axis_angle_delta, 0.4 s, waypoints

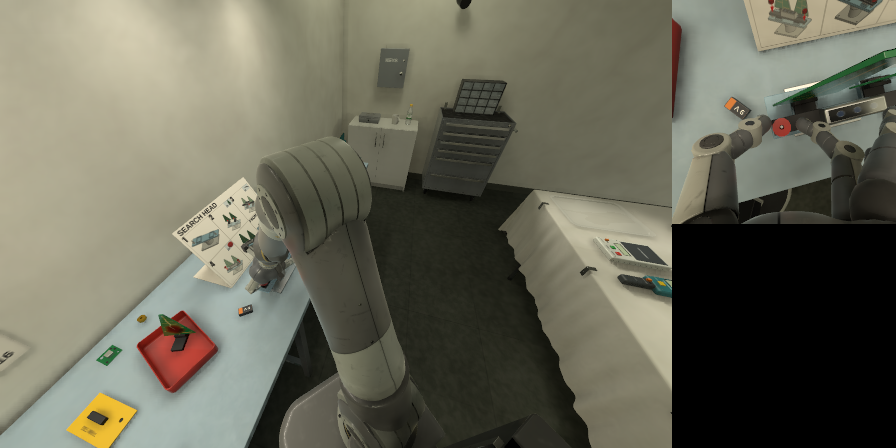R 571 101 109, 39 17 -91, 46 -89 4, 33, tips 0 -30 176, 30 124 157, 0 27 178, -30 124 157. Camera 14 115 793, 66 -38 -65, -49 -87 0

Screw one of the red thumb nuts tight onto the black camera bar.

position: -0.3 0.0 -0.2; rotation: -0.11 -0.07 0.99 6.4; gripper: 0.5; thumb: 0.0 1.4 -0.4; index: 0.0 -0.7 0.6; middle: 0.0 -2.0 -0.7; ring: 0.0 -0.5 0.4
